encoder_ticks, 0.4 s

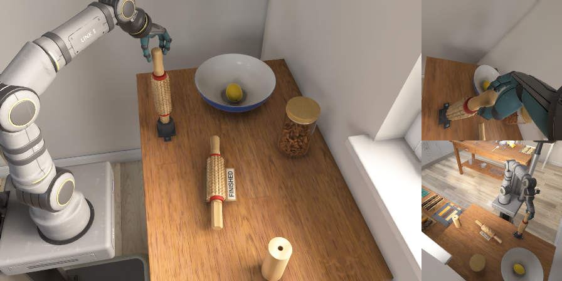R joints -62 -4 -15 91 -7 57 9, 357 308 317, -1 -1 -100, 77 63 -2, 38, tips 13 14 105, 20 65 105, 5 65 105. Torso joints 573. Base. Camera 352 -532 924, 12 64 -76, 98 -18 1
1340,2001,1873,3084,1974,2700,2150,38,13,14,105,20,65,105,5,65,105,573,0,0,2048

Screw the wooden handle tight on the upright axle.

1451,2171,1772,2900,2489,2977,1253,38,13,14,105,20,65,105,6,65,105,573,0,0,2048
